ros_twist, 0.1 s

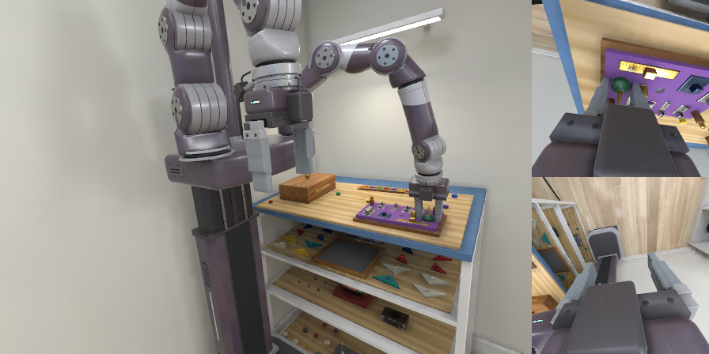R 332 -247 315, 0 0 -100, 0 -100 0, 94. L 430 329 49, 0 22 -98, -100 0 0, 41. Base. Camera 567 -549 405, -66 72 -23, 75 65 -11

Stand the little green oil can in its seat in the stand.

right_twist: {linear: {x: 0.000, y: 0.000, z: 0.000}, angular: {x: 0.00, y: 0.00, z: 0.00}}
right_gripper: {position: 0.094}
left_twist: {linear: {x: -0.005, y: 0.002, z: 0.022}, angular: {x: -0.02, y: -0.06, z: 0.09}}
left_gripper: {position: 0.046}
cmd_vel: {linear: {x: 0.000, y: 0.000}, angular: {z: 0.00}}
